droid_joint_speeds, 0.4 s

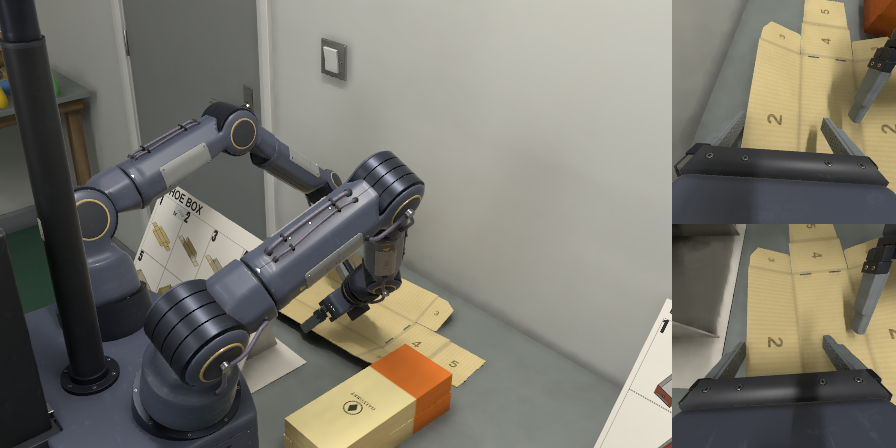R joints -3 68 4 88 33 30 57, 484 42 38, -7 64 -77, 99 14 2, 110. L joints 1 77 -16 53 44 56 67, 646 91 40, 8 -64 -77, -99 -14 2, 110. Torso joints 592. Base. Camera -291 -912 947, 56 67 -49, 77 -64 1

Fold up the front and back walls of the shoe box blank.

[-0.11, -0.11, -0.08, -0.09, -0.03, 0.18, 0.16, 0.00, -0.07, -0.25, 0.01, 0.33, 0.00, -0.06, -0.03, 0.00, 0.000, 0.000, 0.000, 0.000]
